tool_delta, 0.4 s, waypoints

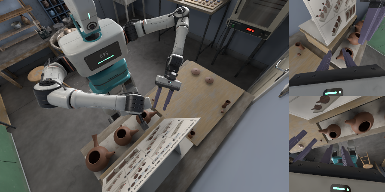R -96 609 315, -12 91 40, -96 -1 -28, 36. L 30 650 343, -34 72 -60, -94 -33 13, 47. Base. Camera 836, -7 84 54, 100 9 0

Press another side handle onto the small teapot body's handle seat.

R517473570499500495500 L526400503502501523500 B500500500
